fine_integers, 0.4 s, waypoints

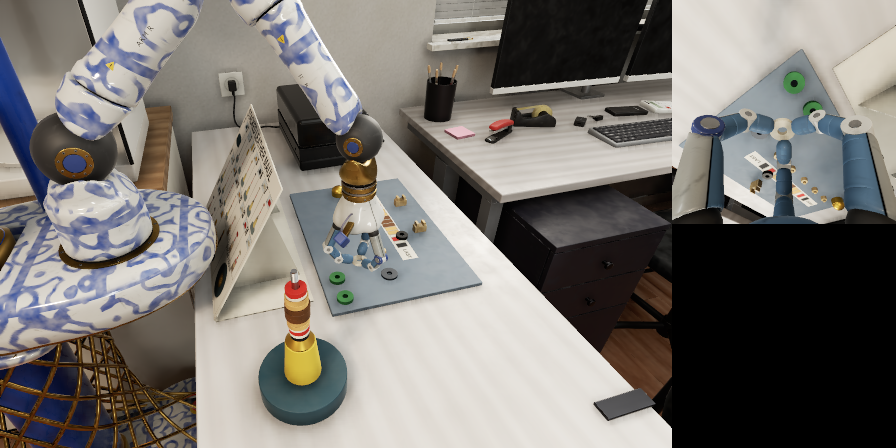R 486 -80 83, 1 0 -100, -41 91 -1, 23, tips 0 -20 132, 15 9 132, -17 10 132. Base. Camera 284 -670 607, 21 79 -57, 96 -27 -1
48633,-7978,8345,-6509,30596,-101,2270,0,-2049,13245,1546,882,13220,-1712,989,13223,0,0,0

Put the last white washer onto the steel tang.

46136,-10858,15907,-1772,31327,-22,777,0,-1836,13117,1201,727,12995,-1356,760,13040,14,15,-1
